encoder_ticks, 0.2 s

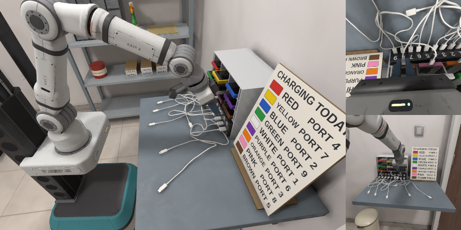R joints 9 20 94 12 37 -23, 691 -69 97, 50 5 -86, -11 99 -1, 11. Torso joints 321. Camera 559 -555 508, -3 75 -66, 100 0 -5
2147,2273,3120,2183,2469,1790,11,321

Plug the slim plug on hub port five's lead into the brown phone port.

2145,2282,3106,2181,2471,1794,0,321
